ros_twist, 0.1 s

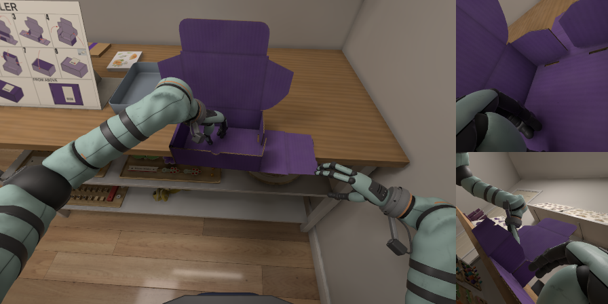R 416 -236 861, 44 60 -66, 39 54 75, 66, tips 13 0 105, 18 78 106, 4 78 105. L 569 36 856, 0 0 -100, -70 72 0, 27, tips 13 -19 105, 18 -57 106, 3 -59 106. Base. Head 0 40. Camera 183 0 1285, 61 0 -79, 0 -100 0

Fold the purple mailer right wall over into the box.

right_twist: {linear: {x: -0.006, y: -0.011, z: -0.202}, angular: {x: 0.32, y: -0.23, z: -0.09}}
right_gripper: {position: 0.066}
right_thumb: {thumb_x: 0.000, thumb_y: 0.000, thumb_z: 0.000}
right_index: {index_x: 0.000, index_y: 0.000, index_z: 0.000}
right_middle: {middle_x: 0.000, middle_y: 0.000, middle_z: 0.000}
left_twist: {linear: {x: 0.000, y: 0.000, z: 0.000}, angular: {x: 0.00, y: 0.00, z: 0.00}}
left_gripper: {position: 0.033}
left_thumb: {thumb_x: 0.000, thumb_y: -0.022, thumb_z: -0.006}
left_index: {index_x: 0.000, index_y: 0.000, index_z: 0.000}
left_middle: {middle_x: 0.000, middle_y: 0.000, middle_z: 0.000}
cmd_vel: {linear: {x: 0.000, y: 0.000}, angular: {z: 0.00}}
head: {pan: 0.00, tilt: 0.00}
